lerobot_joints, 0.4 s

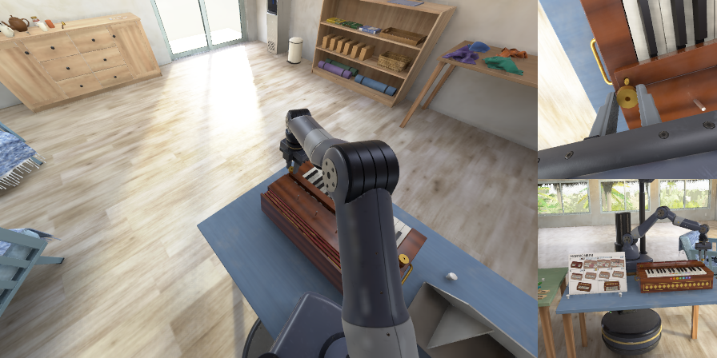R joints -47 58 48 0 74 -121, 477 447 191, 1 0 -100, -21 -98 0, 26. Torso joints 495. Base. Camera 1 202 775, 50 38 -78, 61 -79 0
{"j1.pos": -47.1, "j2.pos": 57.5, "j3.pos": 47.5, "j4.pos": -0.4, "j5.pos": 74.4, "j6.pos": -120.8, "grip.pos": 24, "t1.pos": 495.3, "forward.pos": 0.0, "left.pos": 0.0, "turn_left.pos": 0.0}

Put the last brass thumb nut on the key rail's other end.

{"j1.pos": -46.1, "j2.pos": 58.3, "j3.pos": 46.4, "j4.pos": 0.1, "j5.pos": 74.7, "j6.pos": -121.9, "grip.pos": 0, "t1.pos": 495.3, "forward.pos": 0.0, "left.pos": 0.0, "turn_left.pos": 0.0}
